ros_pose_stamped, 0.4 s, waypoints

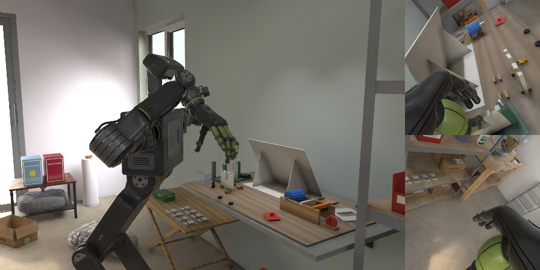R 325 -329 387, 0 0 -100, 94 -34 0, 96, tips 15 -12 123, 21 106 124, 4 106 125, -13 107 122, -28 104 102. L 224 676 159, 2 -14 -99, -81 58 -10, 18, tips 15 -30 124, 24 -63 125, 6 -63 125, -10 -40 67, -21 -39 59. Base. Camera 513 -1300 571, -22 97 -14, 97 22 0
right_pose: {position: {x: 0.3254, y: -0.3289, z: 0.3868}, orientation: {x: -0.819, y: -0.574, z: 0.001, w: 0.001}}
right_gripper: {position: 0.0960}
right_thumb: {thumb_x: 0.0149, thumb_y: -0.0121, thumb_z: 0.1231}
right_index: {index_x: 0.0211, index_y: 0.1057, index_z: 0.1242}
right_middle: {middle_x: 0.0040, middle_y: 0.1063, middle_z: 0.1253}
right_ring: {ring_x: -0.0125, ring_y: 0.1067, ring_z: 0.1216}
right_little: {little_x: -0.0281, little_y: 0.1044, little_z: 0.1022}
left_pose: {position: {x: 0.2243, y: 0.6765, z: 0.1589}, orientation: {x: 0.453, y: -0.889, z: 0.067, w: 0.024}}
left_gripper: {position: 0.0179}
left_thumb: {thumb_x: 0.0150, thumb_y: -0.0304, thumb_z: 0.1241}
left_index: {index_x: 0.0239, index_y: -0.0633, index_z: 0.1255}
left_middle: {middle_x: 0.0059, middle_y: -0.0634, middle_z: 0.1254}
left_ring: {ring_x: -0.0098, ring_y: -0.0403, ring_z: 0.0666}
left_little: {little_x: -0.0211, little_y: -0.0386, little_z: 0.0592}
base: {forward: 0.0000, left: 0.0000, turn_left: 0.000}

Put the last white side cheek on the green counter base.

right_pose: {position: {x: 0.3251, y: -0.3287, z: 0.3869}, orientation: {x: -0.819, y: -0.574, z: 0.001, w: 0.002}}
right_thumb: {thumb_x: 0.0149, thumb_y: -0.0120, thumb_z: 0.1231}
right_index: {index_x: 0.0211, index_y: 0.1056, index_z: 0.1243}
right_ring: {ring_x: -0.0126, ring_y: 0.1067, ring_z: 0.1216}
left_pose: {position: {x: 0.2729, y: 0.5898, z: 0.1759}, orientation: {x: 0.648, y: -0.760, z: 0.040, w: 0.024}}
left_gripper: {position: 0.0180}
left_thumb: {thumb_x: 0.0148, thumb_y: -0.0303, thumb_z: 0.1241}
left_index: {index_x: 0.0239, index_y: -0.0632, index_z: 0.1255}
left_middle: {middle_x: 0.0058, middle_y: -0.0633, middle_z: 0.1254}
left_ring: {ring_x: -0.0098, ring_y: -0.0403, ring_z: 0.0667}
left_little: {little_x: -0.0208, little_y: -0.0386, little_z: 0.0593}
base: {forward: 0.0001, left: 0.0001, turn_left: 0.000}
